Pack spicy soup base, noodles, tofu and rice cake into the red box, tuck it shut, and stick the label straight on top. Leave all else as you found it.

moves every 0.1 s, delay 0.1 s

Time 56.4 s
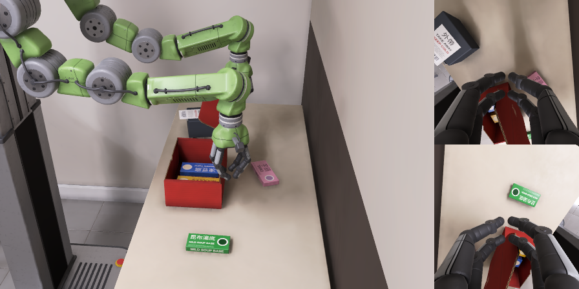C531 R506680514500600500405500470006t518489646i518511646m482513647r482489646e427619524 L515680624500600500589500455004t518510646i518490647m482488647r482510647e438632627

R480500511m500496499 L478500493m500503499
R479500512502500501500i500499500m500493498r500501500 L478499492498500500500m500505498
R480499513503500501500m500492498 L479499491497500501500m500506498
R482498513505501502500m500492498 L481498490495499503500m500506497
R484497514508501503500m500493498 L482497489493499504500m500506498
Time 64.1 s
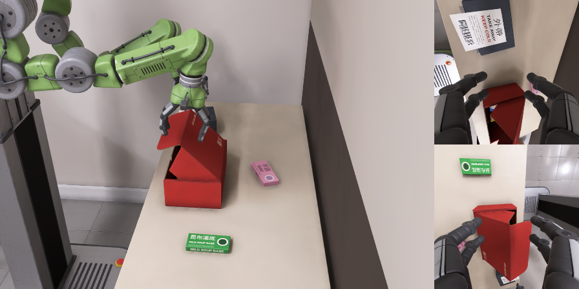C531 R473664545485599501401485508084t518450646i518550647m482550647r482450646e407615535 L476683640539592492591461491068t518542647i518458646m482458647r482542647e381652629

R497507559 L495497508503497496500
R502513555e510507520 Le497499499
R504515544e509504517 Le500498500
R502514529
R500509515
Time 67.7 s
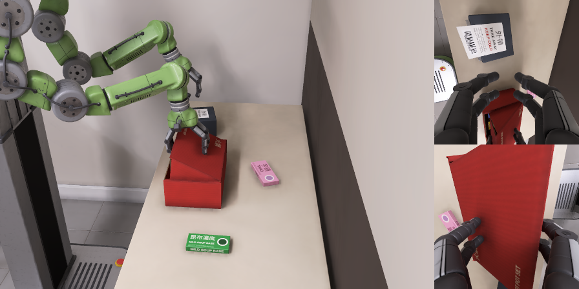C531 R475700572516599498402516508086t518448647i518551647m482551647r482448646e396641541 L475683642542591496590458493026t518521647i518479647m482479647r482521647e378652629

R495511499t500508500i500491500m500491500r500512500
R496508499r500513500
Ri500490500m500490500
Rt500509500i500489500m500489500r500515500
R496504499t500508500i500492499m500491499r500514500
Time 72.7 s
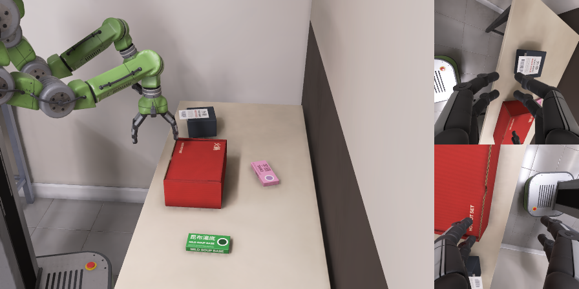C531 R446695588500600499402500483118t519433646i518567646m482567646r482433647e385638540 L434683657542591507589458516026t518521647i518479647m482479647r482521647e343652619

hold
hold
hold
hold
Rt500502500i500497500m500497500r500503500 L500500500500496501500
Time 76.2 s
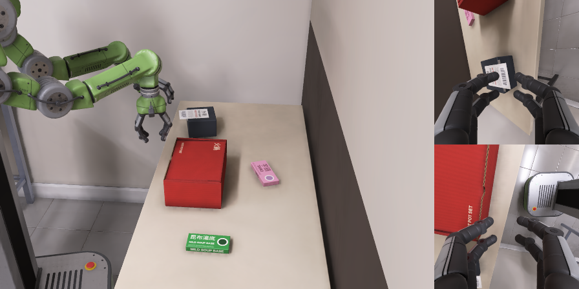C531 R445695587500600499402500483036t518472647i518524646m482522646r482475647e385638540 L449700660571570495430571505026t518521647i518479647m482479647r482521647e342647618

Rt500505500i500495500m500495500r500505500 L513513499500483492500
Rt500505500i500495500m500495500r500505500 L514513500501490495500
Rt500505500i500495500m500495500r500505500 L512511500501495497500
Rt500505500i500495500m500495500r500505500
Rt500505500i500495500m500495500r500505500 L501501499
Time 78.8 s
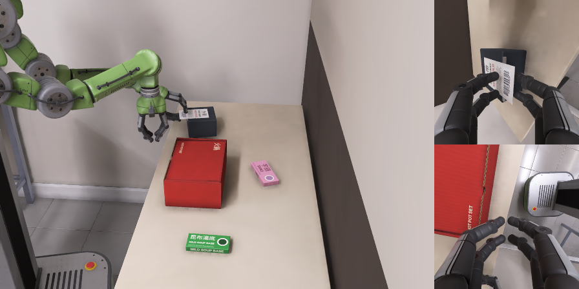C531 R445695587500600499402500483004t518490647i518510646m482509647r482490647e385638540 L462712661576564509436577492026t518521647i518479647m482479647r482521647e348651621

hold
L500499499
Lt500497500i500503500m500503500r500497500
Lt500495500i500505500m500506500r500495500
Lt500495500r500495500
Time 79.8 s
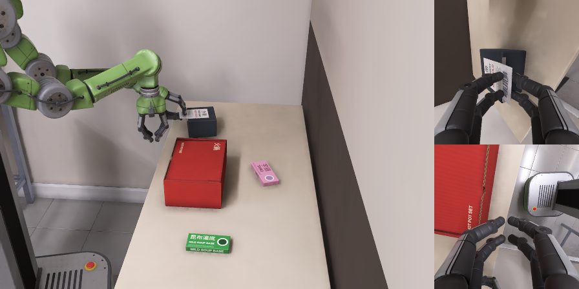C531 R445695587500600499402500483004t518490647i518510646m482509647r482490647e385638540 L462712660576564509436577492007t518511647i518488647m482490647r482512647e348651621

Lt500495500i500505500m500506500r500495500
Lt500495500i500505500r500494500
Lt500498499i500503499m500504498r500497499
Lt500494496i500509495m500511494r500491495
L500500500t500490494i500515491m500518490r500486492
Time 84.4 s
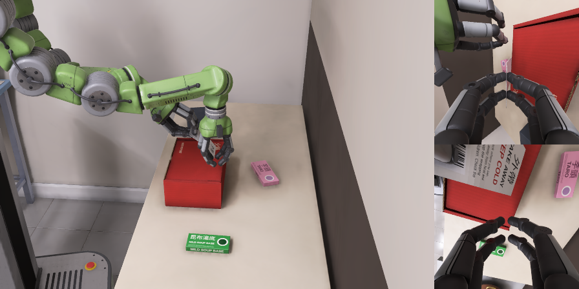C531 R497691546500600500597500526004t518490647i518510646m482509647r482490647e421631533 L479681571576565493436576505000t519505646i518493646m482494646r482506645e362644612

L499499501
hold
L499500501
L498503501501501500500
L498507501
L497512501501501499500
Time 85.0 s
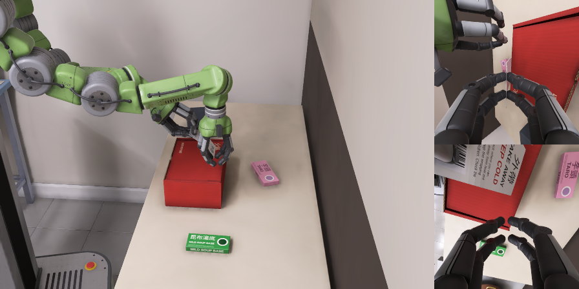C531 R497691546500600500596500526004t518490647i518510646m482509647r482490647e421631533 L478682572576565493436576506000t519505646i518493646m482494646r482506645e362644612

L498514501501501499500
L498515501
L498515501
L495515501
R499499502 L493513501
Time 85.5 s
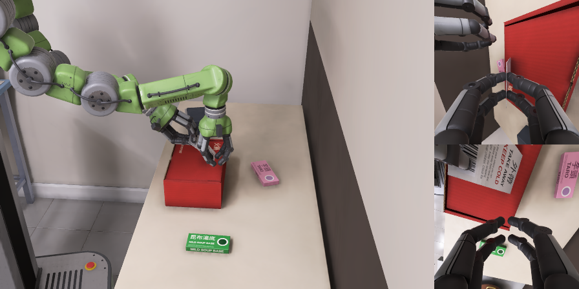C531 R497691546500600500596500526004t518490647i518510646m482509647r482490647e421631533 L478691572576564493436577508000t519505646i518493646m482494646r482506645e361646612

R497501509 L491513501
R495504518 L490512501
R492507531 L490513501
R491509540 L490513501
R490511543 L492511501
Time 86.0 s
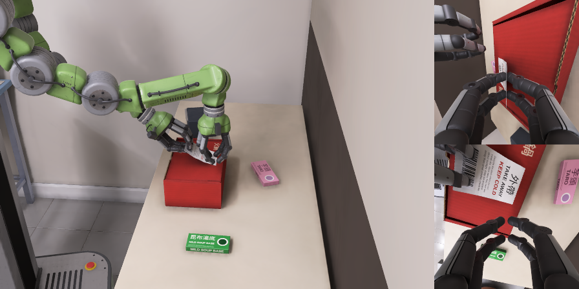C531 R495694556500600500597500526004t518490647i518510646m482509647r482490647e420632538 L474697572576564493436577508000t519505646i518493646m482494646r482506645e358648614

R490512540 L494508501
R492516528 L497504501
R494519515
R495519505
R497516501
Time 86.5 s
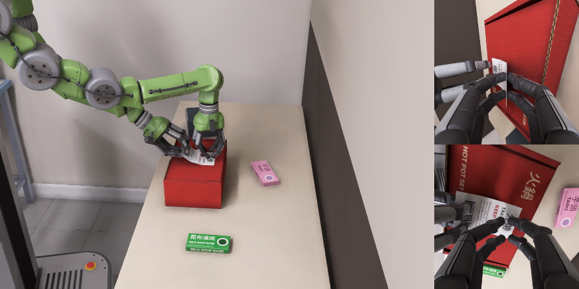C531 R491702571500600500597500526004t518490647i518510646m482509647r482490647e419633544 L472700573576564493436577508000t519505646i518493646m482494646r482506645e357648614

R498512500
R497511499
R497511499500500501500m500502501
hold
Ri500501501r500501501
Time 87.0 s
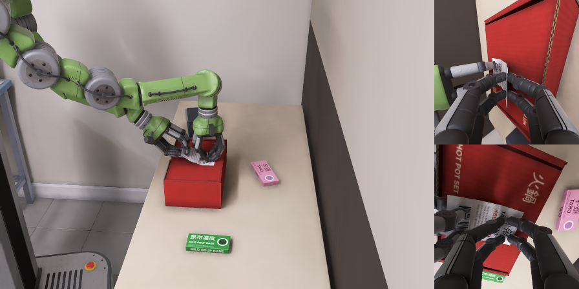C531 R491704571501600500597499526003t518490647i518509646m482508646r482489646e420632544 L472700573577564493437577508000t518505646i518493646m482494646r482506645e357648614

Rm500503502
Lt500494497i500511495m500514493r500491496
R497512499i500502501m500504502 Lt500498499i500504498m500505498r500497499
R497513499 L499498500t500501500i500499500m500499500r500501500
Rr500502501 L500497500t500501500i500499500r500501500
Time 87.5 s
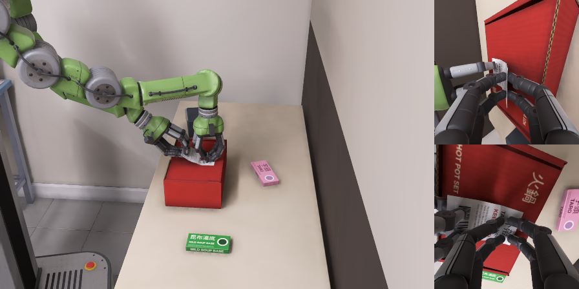C531 R491704571501600500597500526003t518490647i518509646m482508646r482489646e420632544 L472700573577564493436577508000t518506646i518493646m482494647r482506646e357648614

Ri500502502m500505503 L500497500t500502500i500498500m500498500r500502500
Rt500501500i500503502 L500497500t500502500i500497500m500497500r500502500
Rm500506503 Lt500506499i500494500m500493500r500506499
Lt500513499i500488500m500488500r500513499
L499499500t500517499i500487501m500487500r500517499
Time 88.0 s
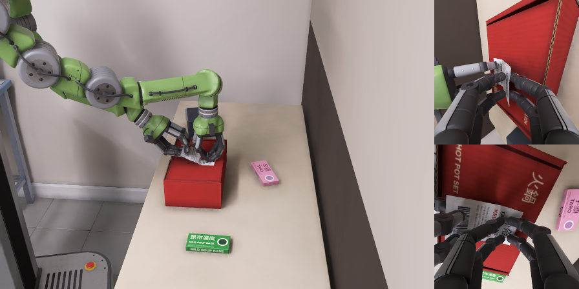C531 R492704571501600500597499526003t518490647i518509646m482508646r482489647e420632544 L472699573577564493437577508008t518512647i518489646m482489646r482512646e358648614

Ri500504502m500507503r500503501 Lt500515499r500516499
Rm500508503 Lt500510499r500512499
Ri500505502
Rm500509503 L495500501t500498500i500506499m500506499r500496499
Ri500506502 L494500501t500490498i500513496m500512496r500486497
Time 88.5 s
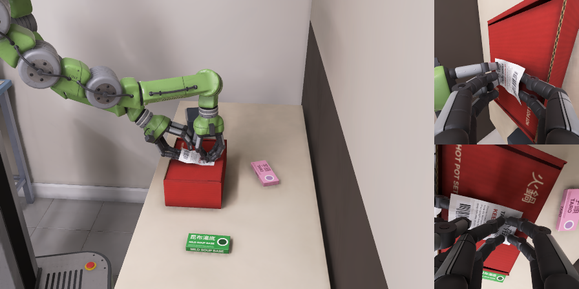C531 R492704571500600499597500526002t518490647i518508646m482508646r482489647e420632545 L473699572577563493437577508036t518529646i518477647m482478646r482529646e358648614

Rm500509503r500504501 L494501501t500486497i500518494m500518494r500480495
Rm500510503 L494501501
Lt501494499i500507498m500507498r500492498
L496499500t501498500i500500501m500500501r500497499
Ri500506503 Lt501500501i500497503m500497503r500501501
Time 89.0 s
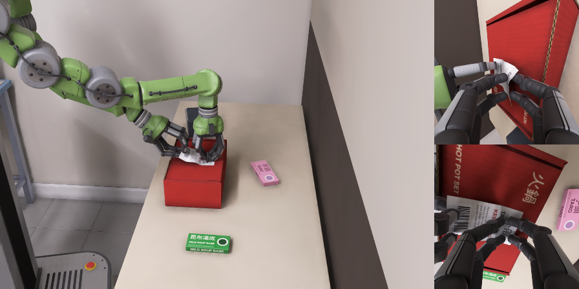C531 R491704571500600499597500525002t518491647i518509646m482509646r482490647e420632545 L471699573577564493437577508004t518515644i518495641m482495641r482512644e357648614

Rm500509504 Lt500501501i500496503m500496503
Rt500499500 Lm500497503r500501501
Ri500507503 Lt500501501i500498502m500498502
Rr500502501 Lt500503501i500495502m500495502r500503500
Rr500501500 L501500501t500507501i500488502m500489501r500508501
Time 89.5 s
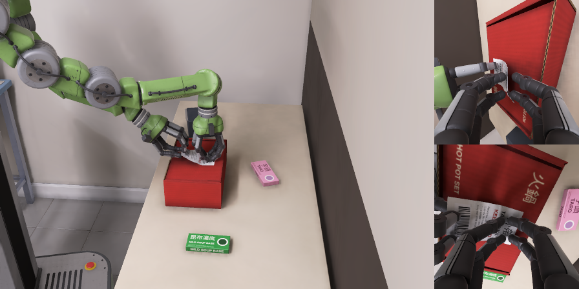C531 R491704571501600499597499526004t518490647i518510647m482510646r482491647e420632544 L470699572577564493437577508010t518516646i518490645m482491645r482514646e356648614

Lt500509501i500485501m500484501r500511501
L502500501i500487501r500510501
Li500492500
Rr500501500 Lr500503500
hold
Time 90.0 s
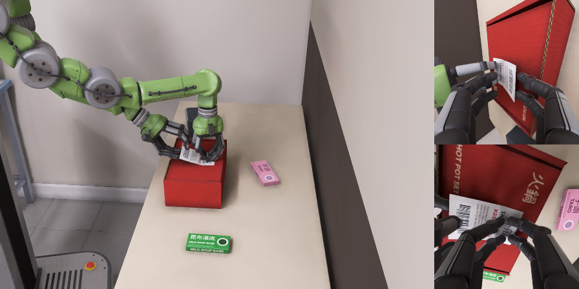C531 R491704571501600500597499526003t518490647i518509646m482510646r482490647e420632544 L470698573577564493437577508035t518526647i518474647m482475647r482526647e356648615

Rm500510504
Ri500508503
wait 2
Ri500509503
L503501500
Rm500511504 L504502500
hold
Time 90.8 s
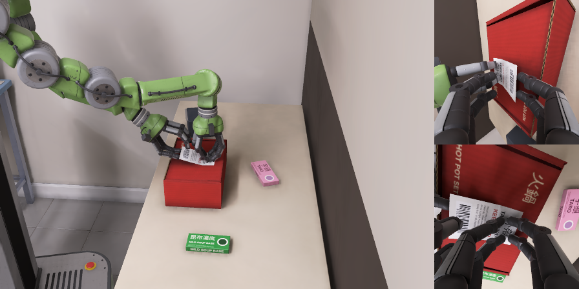C531 R491704571501600500597499526003t518490647i518509646m482509646r482490646e420632544 L471698573577564493437577508036t518526647i518474647m482474647r482526647e356648614

Ri500510503
Rm500511505
hold
hold
Rm500512505r500501501 L501501500
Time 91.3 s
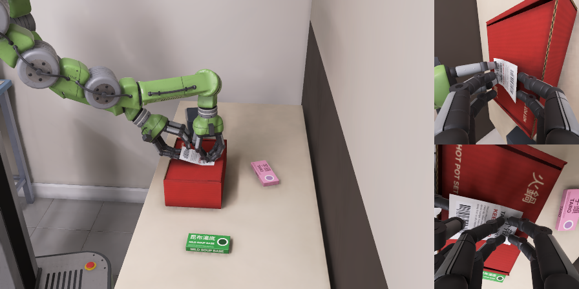C531 R491704571501600500597499526004t518490647i518510646m482509646r482490646e420632544 L471698573577564493437577508036t518526647i518474647m482474647r482526647e357648614

L499501500
hold
L499501501
L499501501
Rm500513505r500500501 L499501500
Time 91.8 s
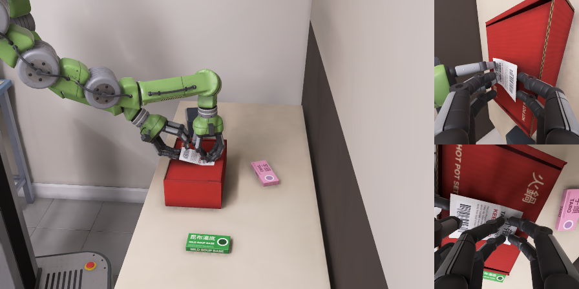C531 R491704571501600500597499526005t518490647i518511646m482509646r482491647e420632544 L469699573577564493436577508036t518526647i518474647m482474647r482526647e355648615

L500501500
hold
Rr500499500
Ri500508504
Ri500507504 L501501500
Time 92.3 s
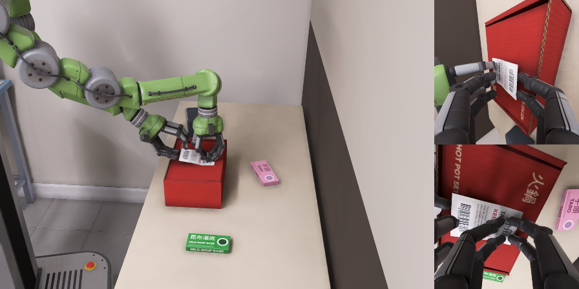C531 R491704571501600500597499526004t518490647i518510646m482509646r482490646e420632544 L469699573577564493437577508036t518526647i518474647m482474647r482526647e355648615

Rm500514505 L497501501
L492500502
Rm500515505 L485498503500500502500
R496512498m500516505 L482493505500500504500
R496509498 L482487511501500507500
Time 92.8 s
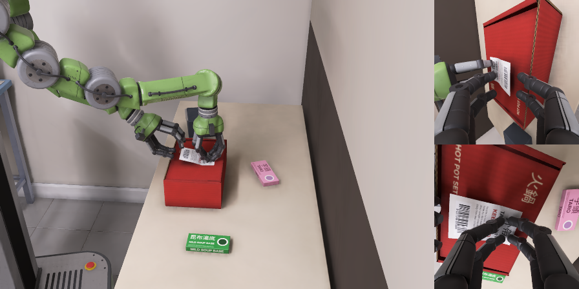C531 R492704571501600500597499526004t518490647i518510647m482509646r482490646e420633544 L463697574575566493434575508036t518526647i518474647m482474647r482526647e351647617

R496505498 L487481517501500510500
R497498499i500508503m500515505 L498482527501499512500
R497492499 L510486537501499513500
R495489500i500503500 L520489544501499513500
R491488500i500495498m500495498 L523491547501499513500
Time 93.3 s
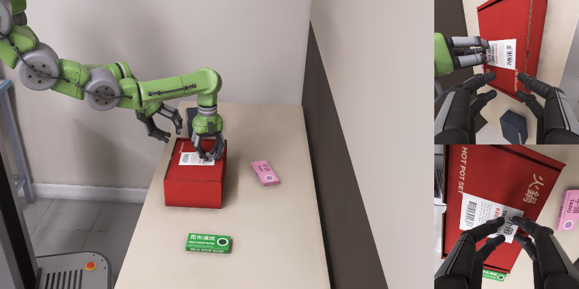C531 R490701571500600500597500526012t518490647i518518650m482523651r482490647e418634544 L464690590560580495420560508036t518526647i518474647m482474647r482526647e353643618

R484490500i500493497m500488496 L523491548501499513500
R479494501m500488496 L523491549502499513500
R481497501m500492497 L524492549502499512500
R487498501i500498499 L523493546501499511500
R494499501 L518495536501499509500
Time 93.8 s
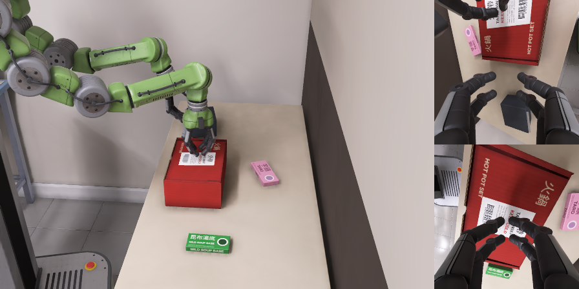C531 R482698572500600500597500526005t518490647i518511647m482511647r482490647e411638542 L476686615540592496409540508036t518526647i518474647m482474647r482526647e374636619

R497500500i500499500 L513495525501500507500
L506497512
hold
hold
hold
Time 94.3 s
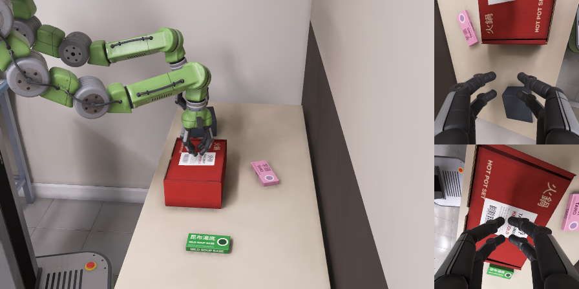C531 R482698572500600500597500526004t518490647i518510647m482510647r482490647e410639542 L479685622534594497406534508036t518526647i518474647m482474647r482526647e381633621

hold
hold
R501501500 L499500499
L497500499
R499500499
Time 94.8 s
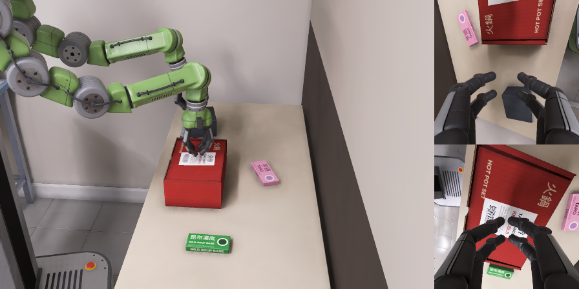C531 R482699572500600500597500526004t518490647i518510647m482510647r482490647e411638542 L479685622534594497406534508036t518526647i518474647m482474647r482526647e380633621

hold
hold
R499500500
R495504501 Lt500506500i500494500m500494500r500506500
R492509502 Lt500512500i500489500m500488500r500511500
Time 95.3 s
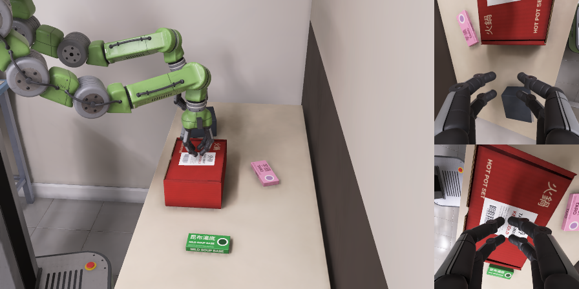C531 R482700572500600500597500526004t518490647i518510647m482510647r482490647e410639542 L479685622534594497406534508038t518527647i518473647m482473647r482527647e380633621

R493514501 Lt500516500i500484500m500484500r500516500
R496516500 Lt500517500i500483500m500482500r500517500
R498513500 Lr500513500
R499507500500500499500
R498500500r500501500
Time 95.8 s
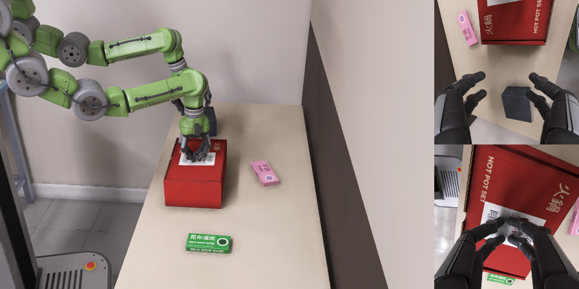C531 R480705572501600500597499526003t518490647i518509646m482509646r482489646e409640542 L479685622534594497407535508078t518547647i518453647m482453647r482547647e380633621

R497494500m500501501 Lm500499500
R495488500i500501500m500501501 Li500499500
R489486500
R481492501
R477500501
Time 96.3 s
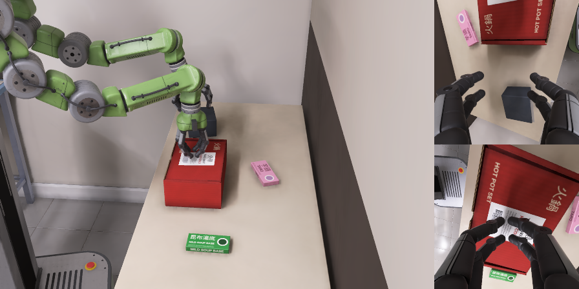C531 R476701573501600500597499526004t518490647i518510646m482511647r482490646e405642541 L479685622534594497406534508080t518548647i518452647m482452647r482548647e380633621

R484509501
R494515500
R499514500
R500508500 L501500500
R498500499
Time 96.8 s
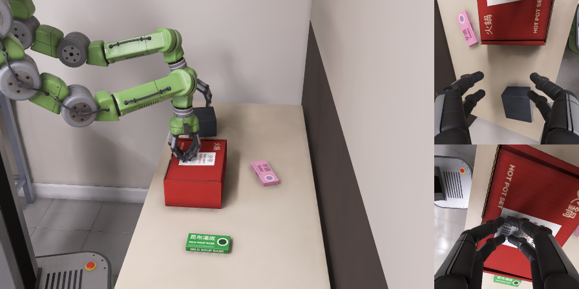C531 R472705573501600500597499526004t518490647i518509646m482508646r482490646e402644541 L479685622534594497406534508080t518548647i518452647m482452647r482548647e380633621

R498494499
R499488499
R499484499
R498489500
hold
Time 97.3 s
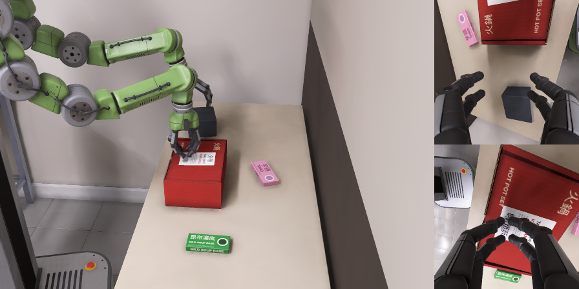C531 R472700573500600500597500526004t518490647i518510646m482510647r482490646e401644541 L479685622534594497406534508080t518548647i518452647m482452647r482548647e380633621

hold
hold
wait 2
R499499499 L498499500
L498498500
hold
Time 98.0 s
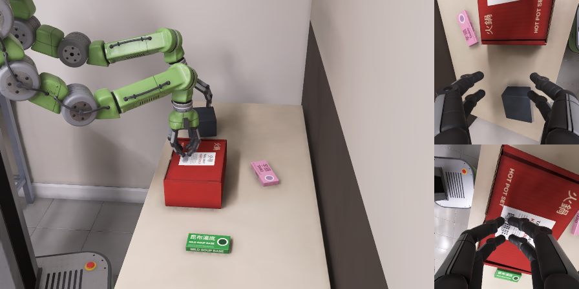C531 R472700573500600500597500526004t518490647i518510646m482510647r482490646e402644541 L479685622534594497406534508080t518548647i518452647m482452647r482548647e380633621

hold
R499499500
hold
R499495500t500494500i500506500m500506500r500494500
R499489499t500489500i500512500m500511500r500489500
R498480496t500484500i500516500m500516500r500484500
